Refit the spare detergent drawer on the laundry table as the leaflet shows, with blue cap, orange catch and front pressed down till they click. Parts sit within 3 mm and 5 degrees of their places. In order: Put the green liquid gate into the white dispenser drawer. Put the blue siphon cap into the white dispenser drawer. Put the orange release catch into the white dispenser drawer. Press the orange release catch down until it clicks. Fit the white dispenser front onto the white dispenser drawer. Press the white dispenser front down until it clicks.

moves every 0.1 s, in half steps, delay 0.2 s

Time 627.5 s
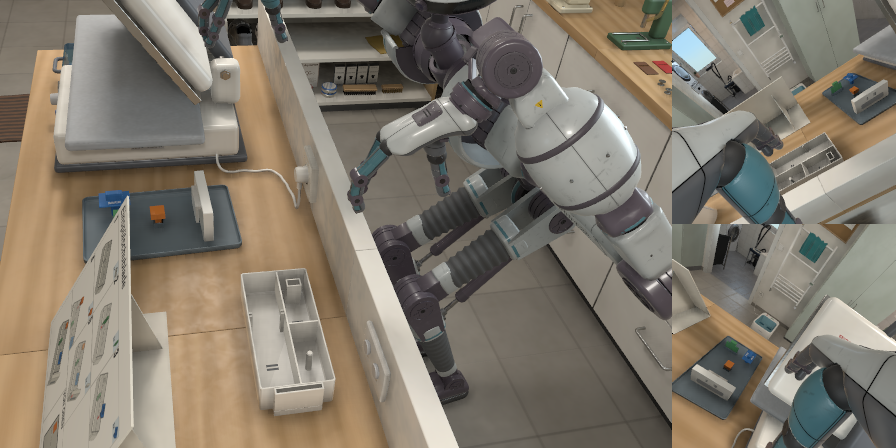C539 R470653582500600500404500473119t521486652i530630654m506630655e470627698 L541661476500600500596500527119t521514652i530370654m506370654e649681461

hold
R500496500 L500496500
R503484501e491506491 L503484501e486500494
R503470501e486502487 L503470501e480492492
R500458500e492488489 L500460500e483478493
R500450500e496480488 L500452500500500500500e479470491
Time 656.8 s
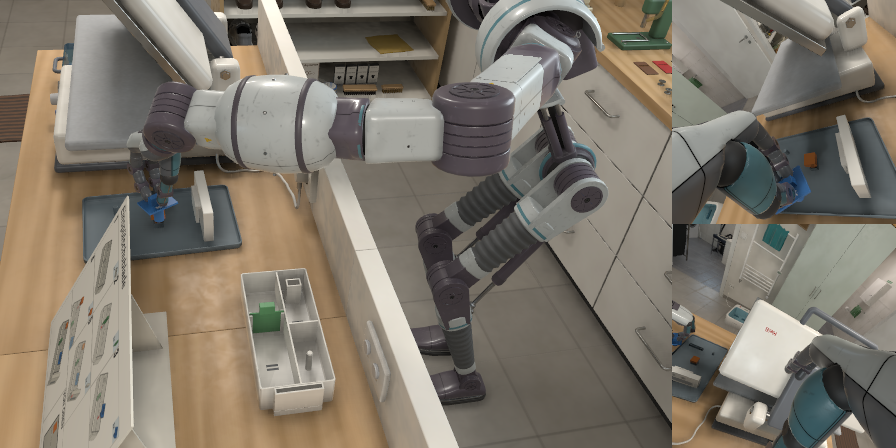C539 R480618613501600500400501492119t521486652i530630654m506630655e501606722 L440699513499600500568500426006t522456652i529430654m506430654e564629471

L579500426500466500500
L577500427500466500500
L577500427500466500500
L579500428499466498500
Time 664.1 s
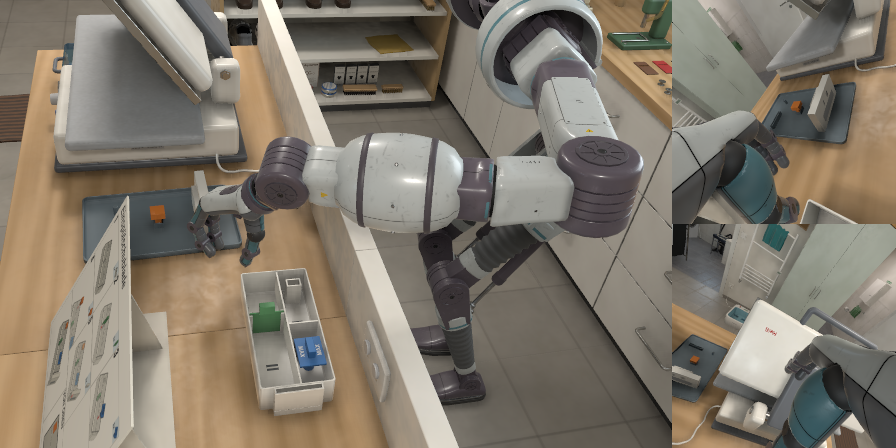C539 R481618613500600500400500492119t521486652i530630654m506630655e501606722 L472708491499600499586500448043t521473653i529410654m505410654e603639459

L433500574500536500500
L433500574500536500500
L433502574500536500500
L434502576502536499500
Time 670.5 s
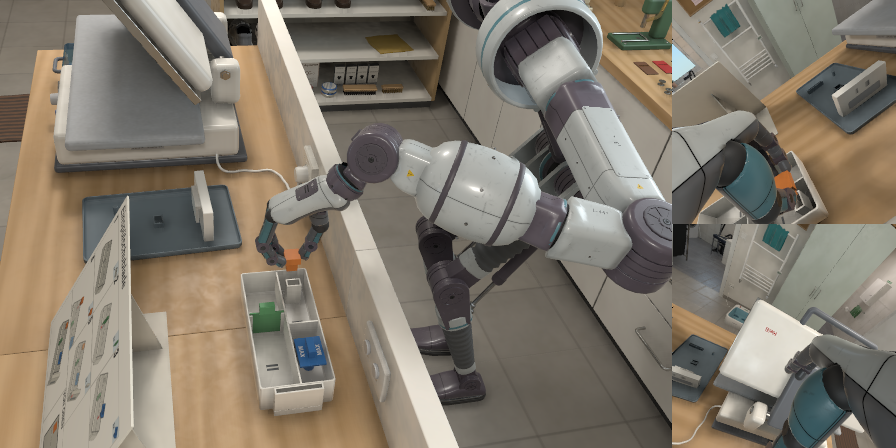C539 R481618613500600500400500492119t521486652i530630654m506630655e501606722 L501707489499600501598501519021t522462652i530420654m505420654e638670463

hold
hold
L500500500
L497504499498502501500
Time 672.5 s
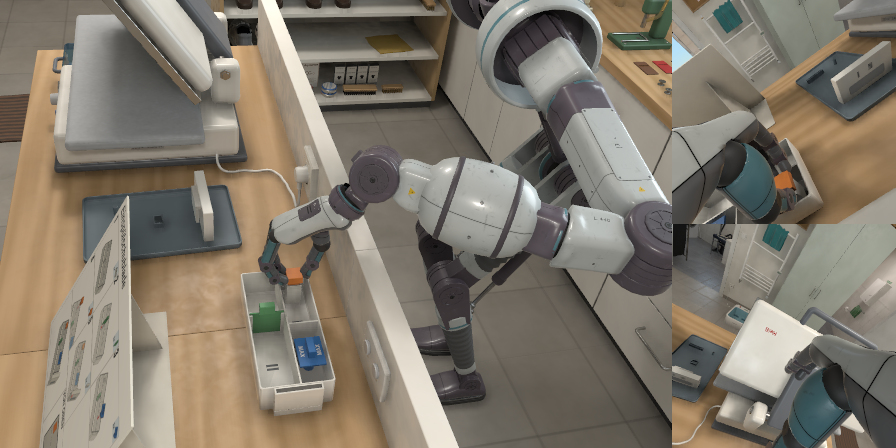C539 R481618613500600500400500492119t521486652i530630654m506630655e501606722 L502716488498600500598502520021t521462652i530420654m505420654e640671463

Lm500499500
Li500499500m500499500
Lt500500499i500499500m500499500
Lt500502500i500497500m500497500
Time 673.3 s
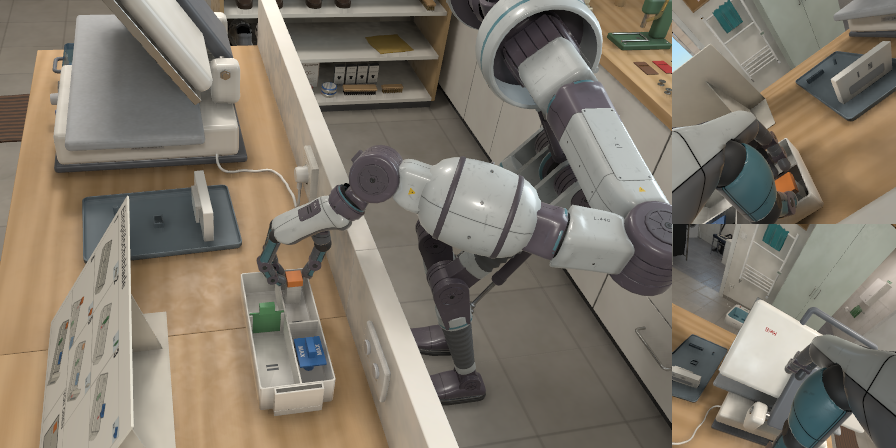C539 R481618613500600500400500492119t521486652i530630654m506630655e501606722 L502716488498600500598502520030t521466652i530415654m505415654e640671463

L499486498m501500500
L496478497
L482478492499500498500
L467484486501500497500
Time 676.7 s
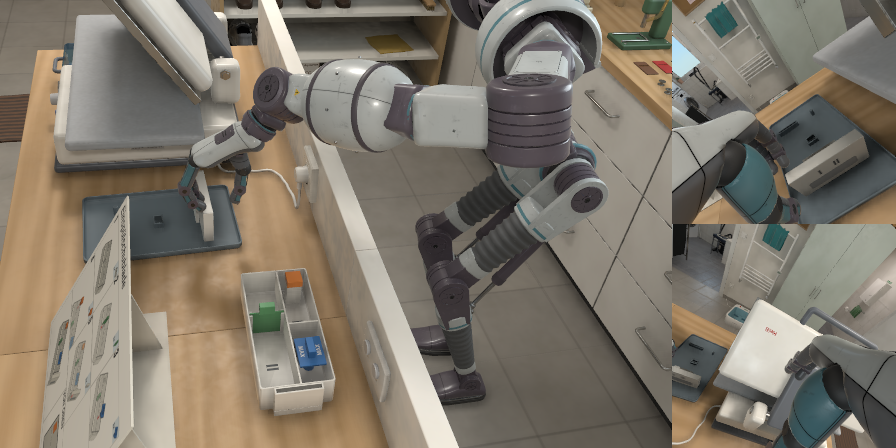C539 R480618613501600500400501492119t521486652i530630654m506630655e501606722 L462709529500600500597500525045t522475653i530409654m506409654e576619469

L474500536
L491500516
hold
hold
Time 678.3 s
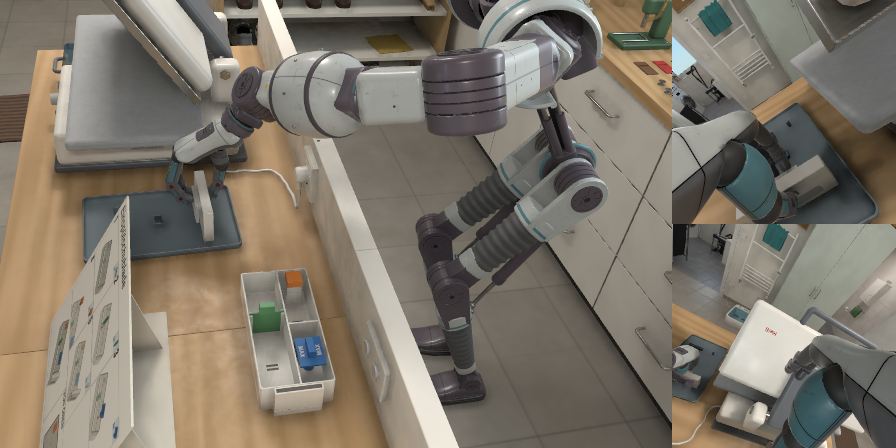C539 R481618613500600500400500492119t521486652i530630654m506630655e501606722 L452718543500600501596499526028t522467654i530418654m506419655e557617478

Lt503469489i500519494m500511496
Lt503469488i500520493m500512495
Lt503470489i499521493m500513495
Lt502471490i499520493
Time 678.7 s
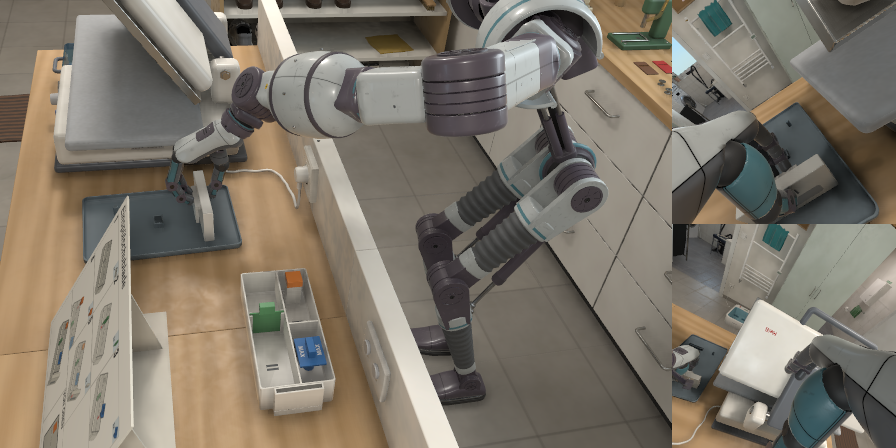C539 R480618613500600500400500492119t521486652i530630654m506630655e501606722 L452718543500600501596499526024t522464653i530419654m506419655e557618478

Lt502472491i499520494
Lt502474491i500518494m501511496
Lt502476492i500516495m501510496
L500494500t501479494i500514496m501509497
L500482500t501480494
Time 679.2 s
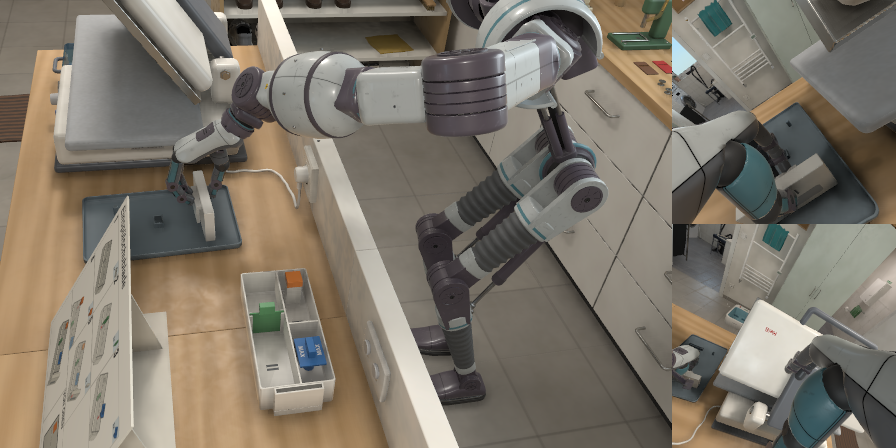C539 R481618613500600500400500492119t521486652i530630654m506630655e501606722 L452718543500600501596499526024t522464653i529420654m505420654e557618478

L500462500i500513496m501508497
L502438499t501481494
L506426490500504500500t501481495
L513428473500510500500
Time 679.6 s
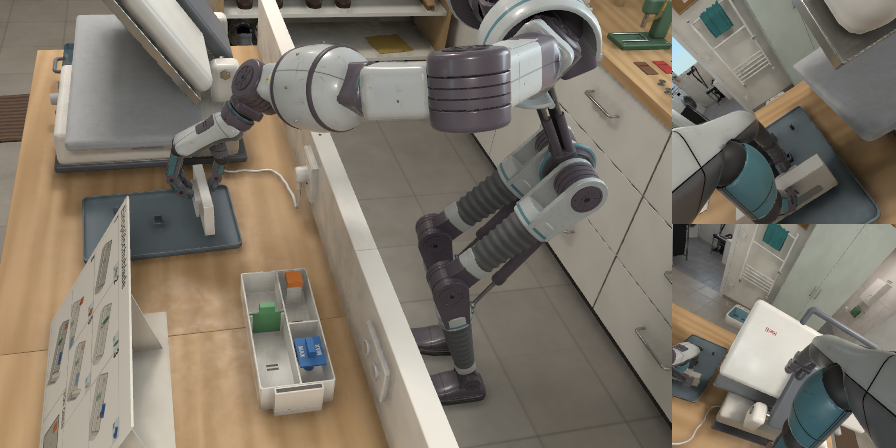C539 R480618613501600500400501492119t521486652i530630654m506630655e501606722 L452712543500600501596500526024t522464653i529420654m506420655e559616477

L525444448500520500500t501479494i500514496m500509497e578514459
L536468424500530500500
L546488407502536499500
L547496402502538499500i500513496
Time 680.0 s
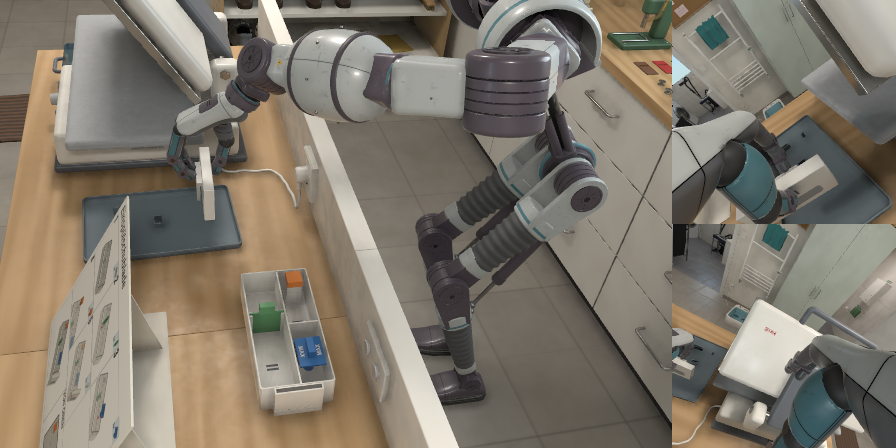C539 R480618614501600500400501492119t521486652i530630654m506630655e501606722 L456698535500600500599500515024t522465653i530420654m506420655e570614472

L546500403502538499500
L547502405502538499500
L547502405500538500500
L546502403499538498500t501480494i500512496m500508497
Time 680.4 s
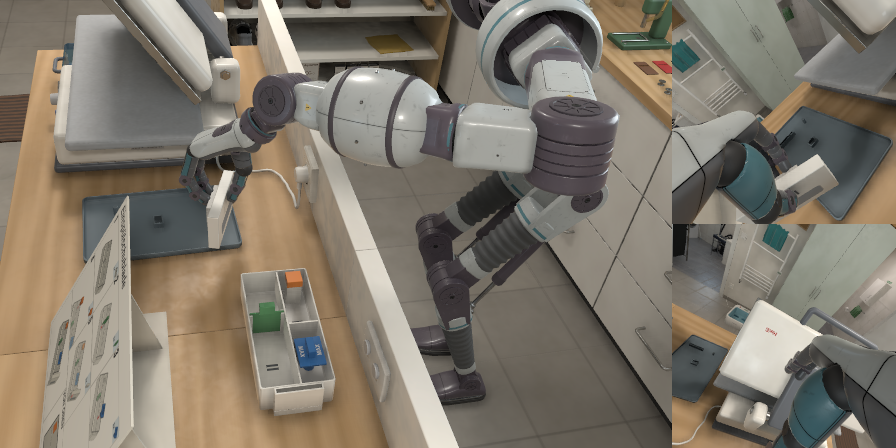C539 R481618613500600500400500492119t521486652i530630654m506630655e501606722 L467697514500600501599500487024t522465653i530420654m506420655e593626462

L546502403501538497500
L546500403501538497500
L546500403501538497500
L547500405501538497500
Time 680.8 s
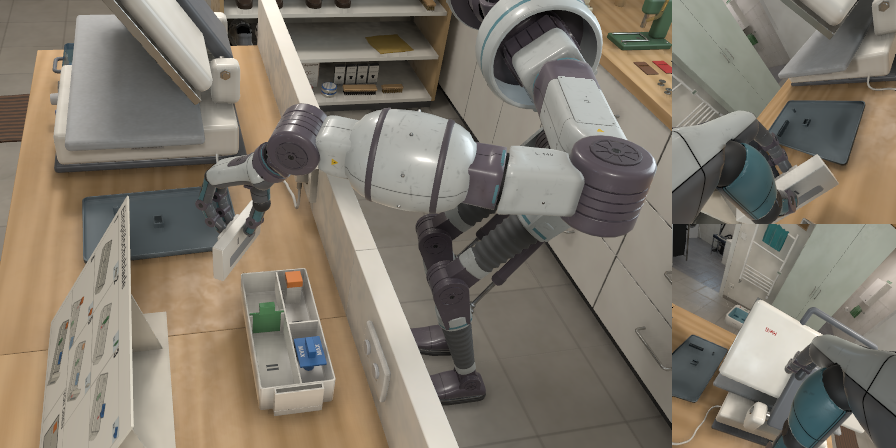C539 R481618613500600500400500492119t521486652i530630654m506630655e501606722 L477698493499600501591501459024t522465653i530420654m505420655e610640459

L547500405499538498500
L546500403499538498500
L546500403499538498500t501479494
L546500403501538497500
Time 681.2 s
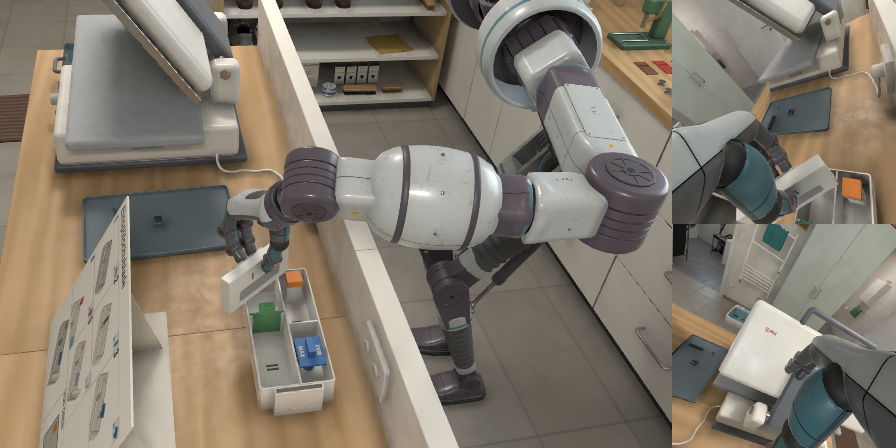C539 R481618613500600500400500492119t521486652i530630654m506630655e501606722 L487698472499600501575502434024t522465653i530420654m505420655e616647458

L546498403500540496500
L547498405498540496500
L547498405498538496500e462470500
L546500403498538496500e454470504
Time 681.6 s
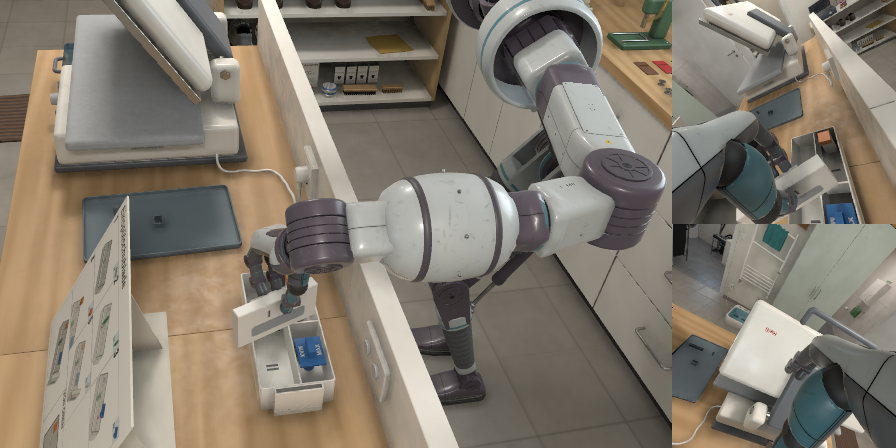C539 R481618613500600500400500492119t521486652i530630654m506630655e501606722 L497698451498600503552503415024t522465653i530420654m505420655e614645458

L542506409498536496500e445464507
L537516421497532495500e440468507
L526522443495524496500
L514524470495514496500
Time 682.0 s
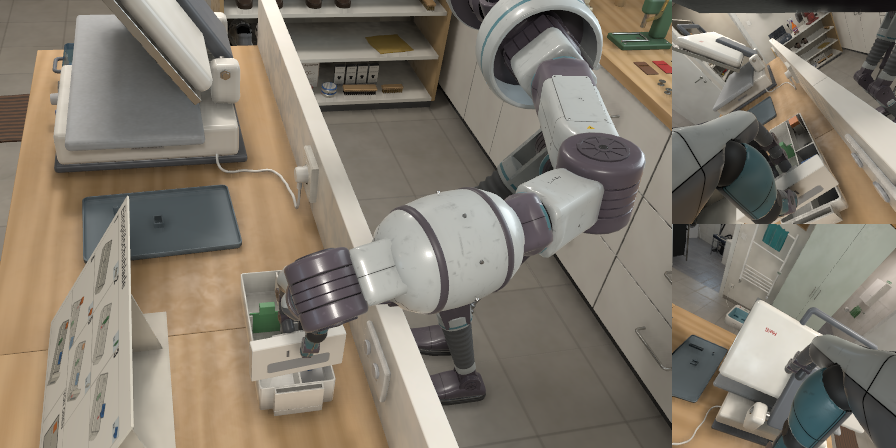C539 R481618613500600500400500492119t521486652i530630654m506630655e501606722 L507699431498600503527504404024t522465653i530420654m505420655e606639459

L507516487
hold
hold
hold
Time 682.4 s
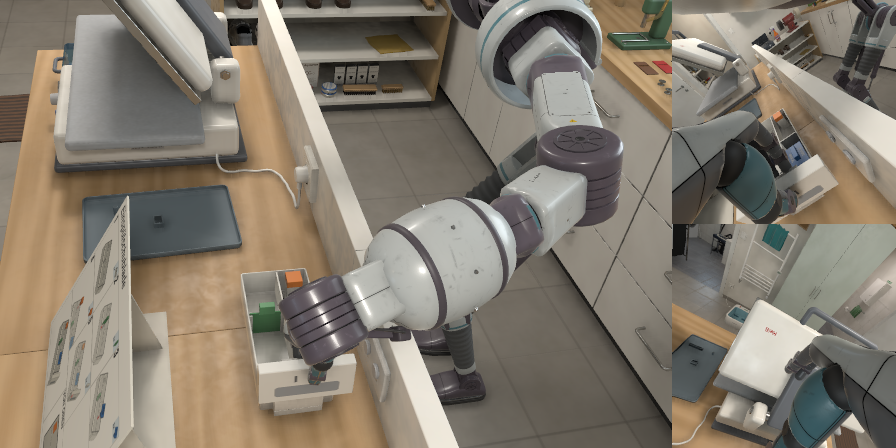C539 R480618613500600500400500492119t521486652i530630654m506630655e501606722 L510703425500600502519502402024t522465653i530420654m505420655e599637460

hold
L497502499
L496504500
L494504501499498503500
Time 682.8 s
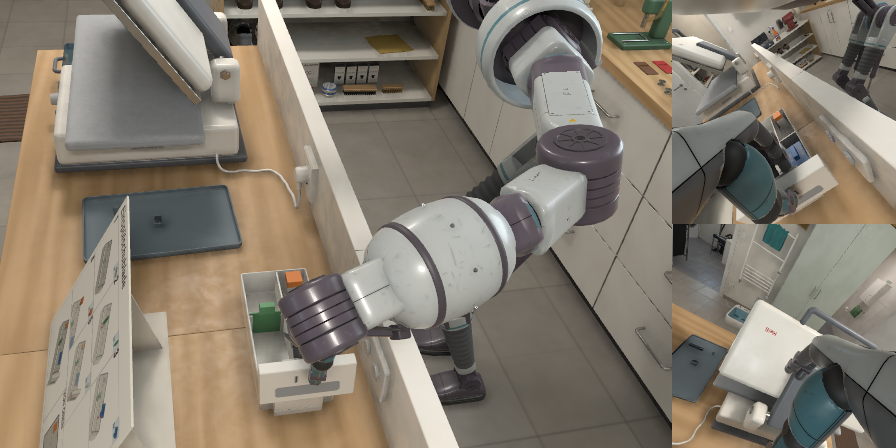C539 R481618613500600500400500492119t521486652i530630654m506630655e501606722 L510703425500600501519501402024t522465653i530420654m505420655e599637460

L494502501
L497504499
L498508501
L500510500500498500500m501509496
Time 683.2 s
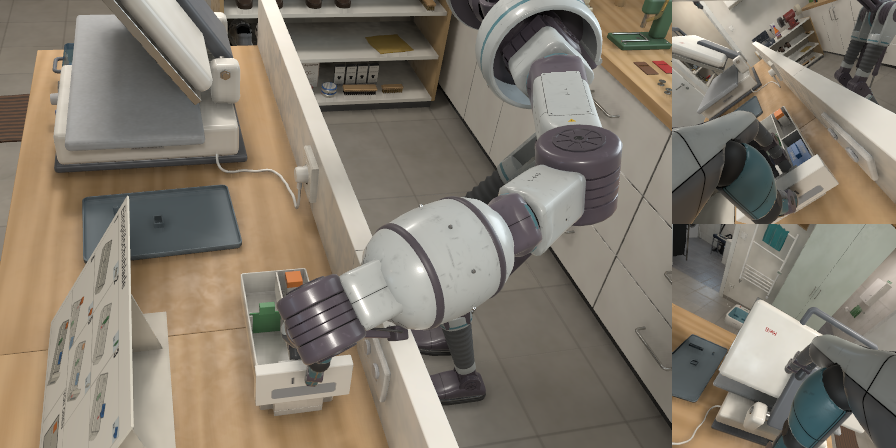C539 R481618613500600500400500492119t521486652i530630654m506630655e501606722 L509704425499600501520501402024t522465653i530420654m505420655e599637460

L500510500
L500510500
L500512500
L500512500t501478493i499513496
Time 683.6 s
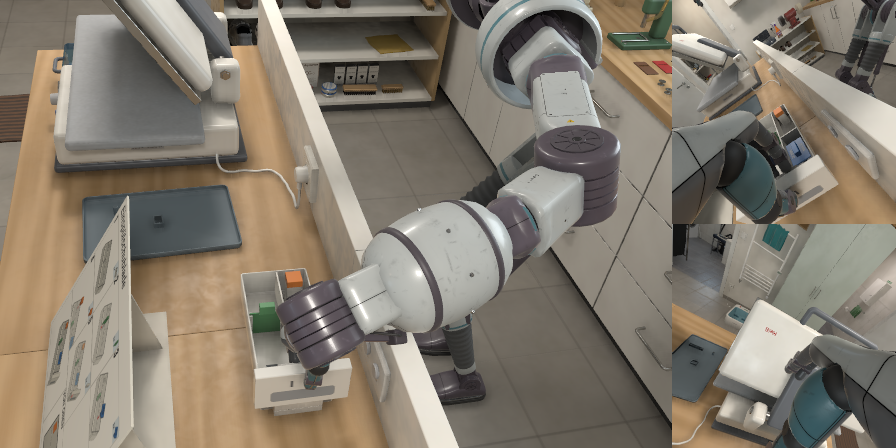C539 R480618613500600500400500492119t521486652i530630654m506630655e501606722 L509706425499600501520501402024t522465653i530420654m506420654e599637460

L500510500
L500508500
L500510500
L500510500t501476493i500514496m500510496
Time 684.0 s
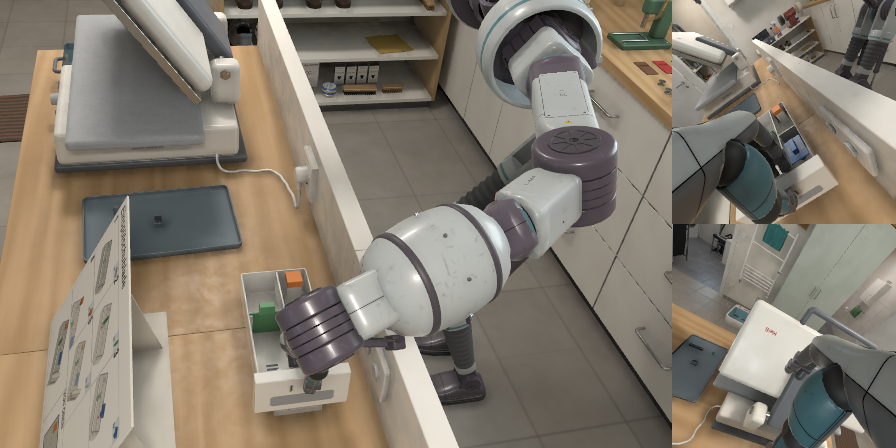C539 R480618613500600500400500492119t521486652i530630654m506630655e501606722 L509709425499600501520501402024t522465653i529420654m506420654e598638460

L500510500
L500512500
L502512499t501477493
L500508500
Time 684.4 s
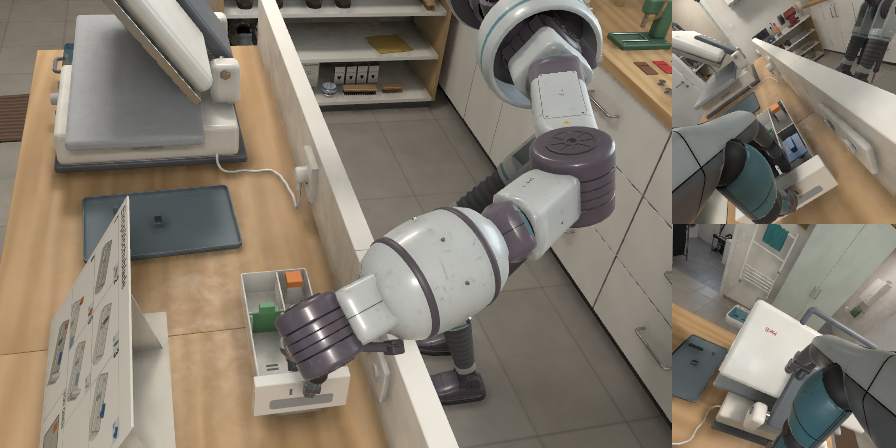C539 R481618613500600500400500492119t521486652i530630654m506630655e501606722 L509711425499600501520501402024t522465653i530420654m506420654e598638460

L500502500
hold
hold
L500506500t501478494i500513496m501509497
L500512500
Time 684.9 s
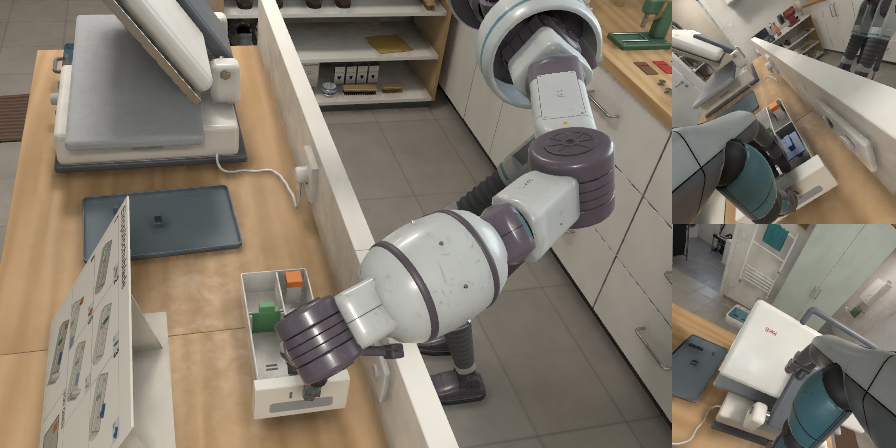C539 R480618613500600500400500492119t521486652i530630654m506630655e501606722 L509712425499600501520501402024t522465653i530420654m506421654e598638460

L500518500
L500520500
L500514500t501479494
L500506500t501484496i499509498m500507498
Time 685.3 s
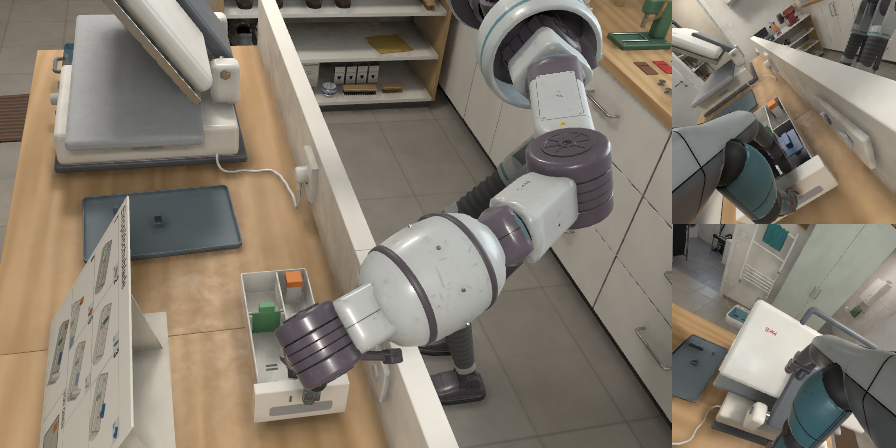C539 R480618613500600500400500492119t521486652i530630654m506630655e501606722 L509715425499600501520501402024t522465653i530420654m506420654e597639460

Lt500495499i500503499m500502499
L500498500t500501500i501500500m500500499
Li500499500m500499500
Li500499500m500499500
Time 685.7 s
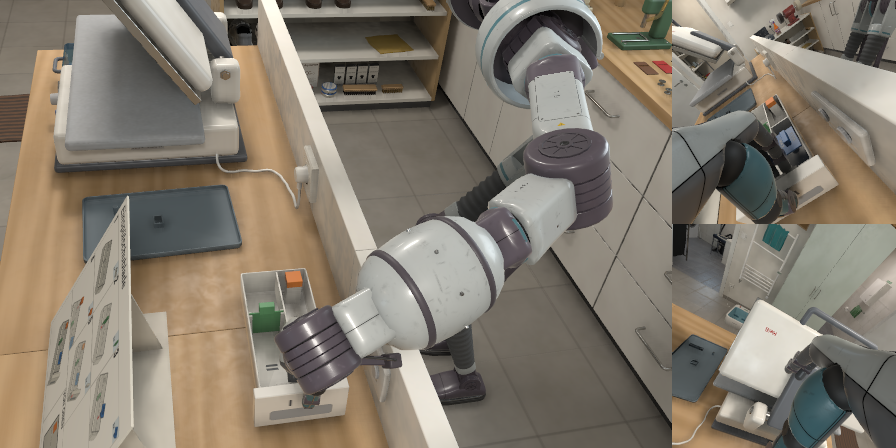C539 R481618613500600500400500492119t521486652i530630654m506630655e501606722 L509717425499600501520501402026t522466653i530420654m506420655e597639460

Lt500500499i500499500m500499500
Lt500502500i500497500m500497500
Lt500505500i500494500m500495500
Lt500504500i500495500
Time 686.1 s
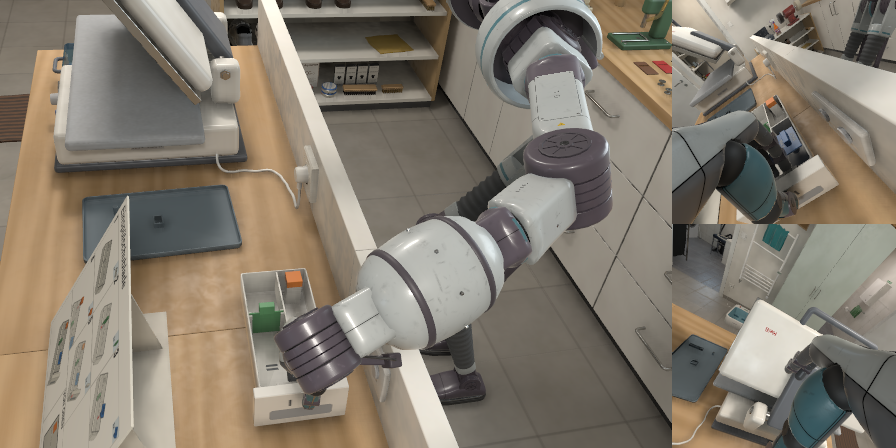C539 R480618613500600500400500492119t521486652i530630654m506630655e501606722 L509717425499600501520501402029t522468653i530418654m506418655e597639460

Lt500502500i500498500
hold
L500498500
L500494500
L500480500
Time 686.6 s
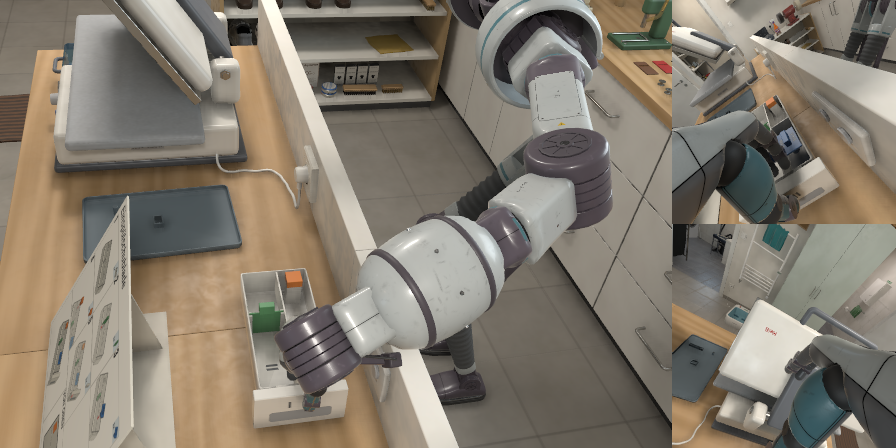C539 R481618613500600500400500492119t521486652i530630654m506630655e501606722 L509717425499600501520501402037t522471653i530413654m506413655e597639460

L499468503
L491472514
L484482525499500498500
L478494530
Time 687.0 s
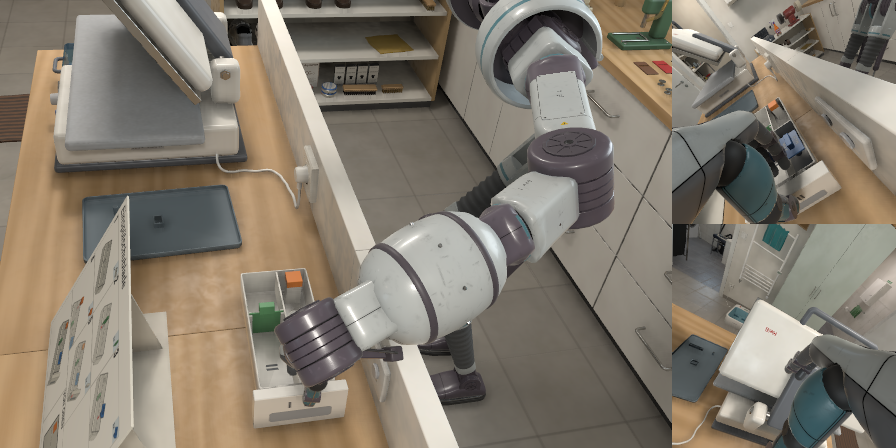C539 R480618613501600500400501492119t521486652i530630654m506630655e501606722 L508713425499600501520501402037t522471653i530413654m506413655e598638460

L477502528
L487512518
L497518506500500500500
L502518499
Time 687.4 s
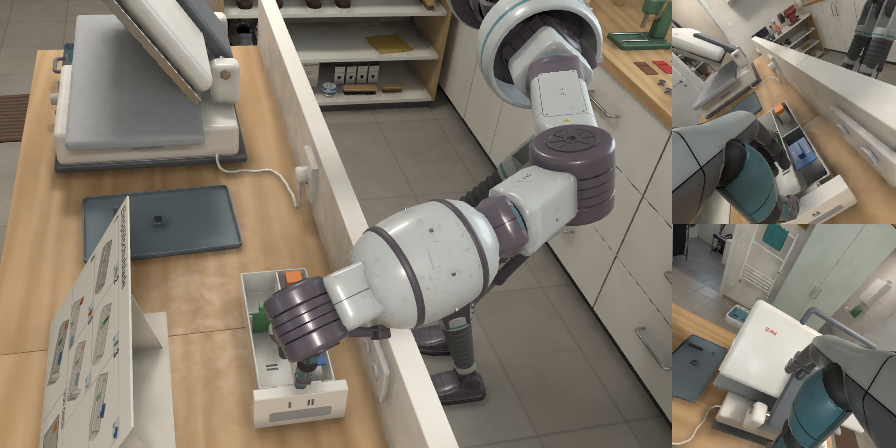C539 R480618613500600500400500492119t521486652i530630654m506630655e501606722 L504711431500600500520500402037t522471653i530413654m506413655e597637460

L501516497t500499500
L499520498
L499522498
L501522497
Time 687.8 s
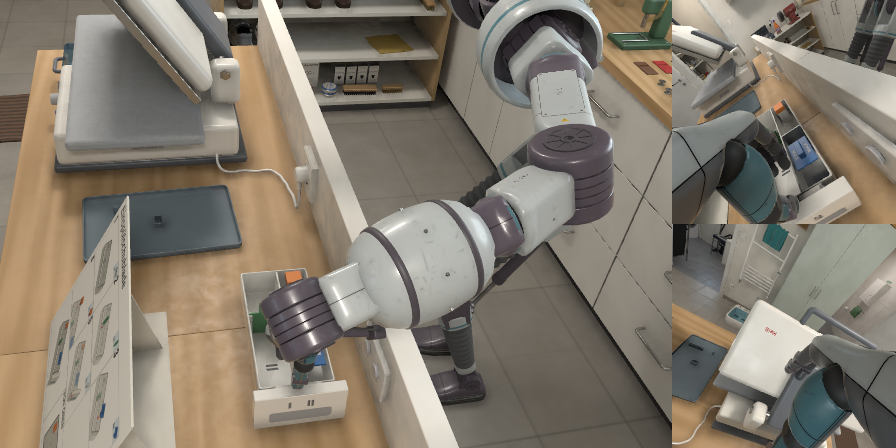C539 R481618613500600500400500492119t521486652i530630654m506630655e501606722 L504713432500600500520500402037t521471653i530413654m506413655e597637460

hold
Lt499499501
hold
Lt499502501i500497500m500497500
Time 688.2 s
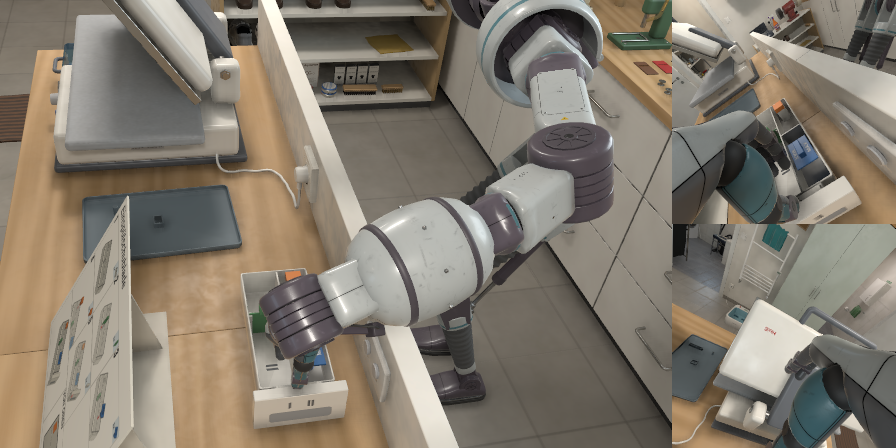C539 R481618614500600500400500492119t521486652i530630654m506630655e501606722 L504713432500600498520498402037t522471653i530413654m506413655e597637460

L501510497t498507500i500494500m500494500
L502496495t498511500i500491500m500491500
L502468478505492502500t498517500i500490500m500490500
L504440461503482501500t500515500i500489500m500489500
L507432444501474502500t501511500i500489500m500489500
